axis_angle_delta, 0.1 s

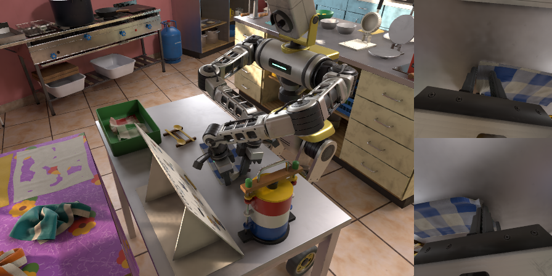R 364 121 28, 17 -10 -98, 25 97 -5, 2. L 434 109 15, -22 0 -98, -25 -97 6, 29. Base. Camera 920 800 757, -43 -71 -56, -84 53 -4

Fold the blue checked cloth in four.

right gripper: 0.0
left position: -0.1 -0.3 0.0; rotation: -0.89 -0.45 0.06 0.1; gripper: 1.9
